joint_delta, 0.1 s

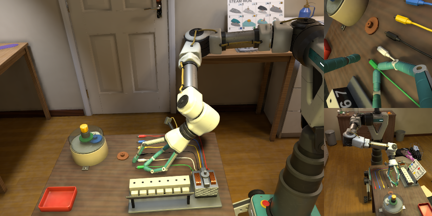R joints 91 13 -102 100 -143 77 93, 629 99 9, 70 7 -71, -70 -7 -71, 28, tips 0 -47 200, 8 1 196, -6 1 195. Torso joints 288. Camera 506 773 719, 6 -83 -56, -100 -5 -4

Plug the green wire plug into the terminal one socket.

R503501503502504502498485t500501500i493503498m510498496
